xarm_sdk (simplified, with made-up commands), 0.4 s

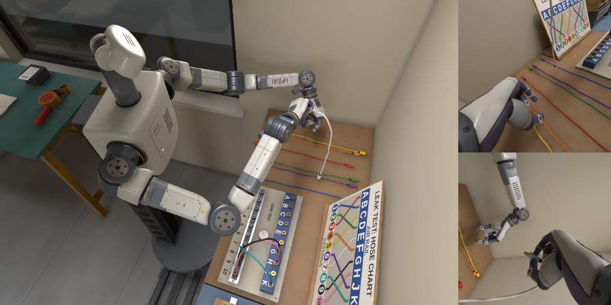R 623 179 366, 70 34 -63, -18 93 31, 1, tips 19 35 106, 18 57 108, 7 45 63, -10 43 56, -22 42 51. L 642 337 116, -21 -31 -93, -83 56 0, 16, tips 15 -25 124, 15 -69 125, 6 -44 74, -10 -41 66, -21 -39 60. Base. Camera 539 -604 1203, -18 56 -81, 98 19 -8
right.set_servo_cartesian([623.0, 178.7, 366.3, 154.2, 45.4, 172.0])
right.set_gripper_position(7)
right.move_thumb(18.6, 35.3, 105.9)
right.move_index(18.3, 57.4, 108.2)
right.move_middle(6.6, 44.7, 62.9)
right.move_ring(-10.1, 42.6, 55.9)
right.move_little(-21.9, 42.4, 51.2)
left.set_servo_cartesian([642.3, 337.1, 116.0, 179.8, -22.0, -123.6])
left.set_gripper_position(144)
left.move_thumb(14.8, -25.1, 124.5)
left.move_index(15.2, -68.9, 125.3)
left.move_middle(6.4, -43.7, 74.1)
left.move_ring(-10.1, -40.5, 66.4)
left.move_little(-21.2, -39.4, 59.5)
base.move(0.0, 0.0, 0.0)

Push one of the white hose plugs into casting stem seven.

right.set_servo_cartesian([610.0, 180.2, 305.7, 154.0, 46.6, 171.3])
right.set_gripper_position(0)
right.move_thumb(21.8, 60.6, 86.9)
right.move_index(25.5, 31.1, 87.1)
right.move_ring(-10.6, 42.1, 56.4)
right.move_little(-21.2, 41.6, 51.9)
left.set_servo_cartesian([642.2, 337.1, 116.0, 179.8, -22.0, -123.6])
left.set_gripper_position(142)
left.move_thumb(15.0, -25.1, 124.4)
left.move_index(15.1, -69.1, 125.3)
left.move_middle(6.3, -43.7, 74.1)
left.move_little(-20.9, -39.5, 59.6)
base.move(0.0, -0.1, 0.0)
